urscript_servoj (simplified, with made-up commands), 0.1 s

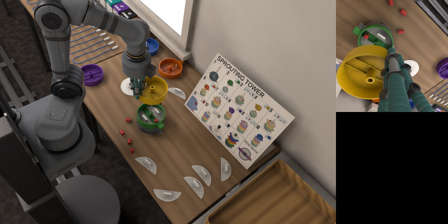R joints -47 78 -3 120 -20 74 47, 378 -13 231, 1 0 -100, -99 17 -1, 7. Torso joints 713. Base. Camera -21 -618 1092, 41 44 -80, 79 -61 8
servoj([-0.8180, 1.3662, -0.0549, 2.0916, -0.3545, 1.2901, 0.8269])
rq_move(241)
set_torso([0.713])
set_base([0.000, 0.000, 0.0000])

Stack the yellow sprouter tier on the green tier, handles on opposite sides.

servoj([-0.8223, 1.3717, -0.0450, 2.1135, -0.3399, 1.2496, 0.8387])
rq_move(254)
